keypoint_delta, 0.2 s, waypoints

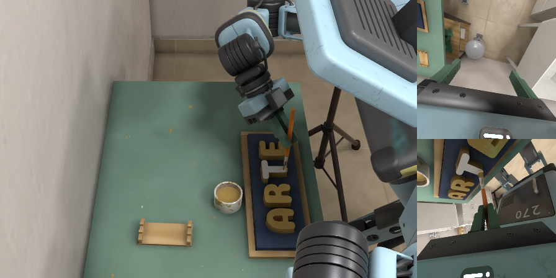R 187 885 821, 52 69 -50, 70 -1 71, 9. L 124 686 275, 0 100 0, 2 0 -100, 110. Base. Camera 1016, 1 73 68, 100 -2 0

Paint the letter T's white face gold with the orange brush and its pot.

R503501504506500507494500494 L500501500 B500500500
